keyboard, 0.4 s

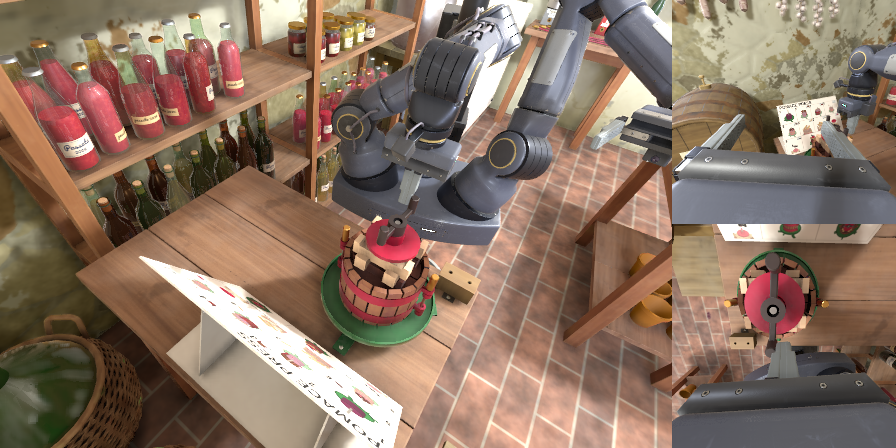R 157 394 459, -1 100 1, -87 -1 50, 0. L 450 239 393, -81 7 -59, -57 14 81, 110. Base. Camera 1439, 5 72 69, 100 -7 0

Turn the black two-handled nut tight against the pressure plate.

R> d16 f1 s9
